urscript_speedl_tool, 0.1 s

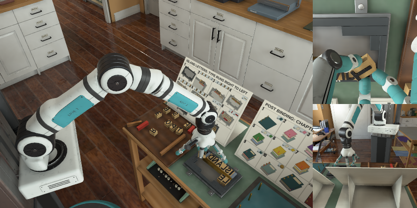R 157 977 719, 0 100 0, 24 0 97, 23, tips 0 -20 147, 104 -34 137, 11 16 147, -11 16 147, -105 -35 135. Base. Camera 1057, -3 68 73, 100 5 0

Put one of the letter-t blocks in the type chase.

speedl(in_tool([-0.079, -0.133, 0.001, 0.00, 0.02, -1.66]), a=5)
rq_move(242)
set_thumb([0.000, 0.000, 0.000])
set_index([0.000, 0.000, 0.000])
set_middle([0.000, 0.000, 0.000])
set_ring([0.000, 0.000, 0.000])
set_little([0.000, 0.000, 0.000])
set_base([0.000, 0.000, 0.00])
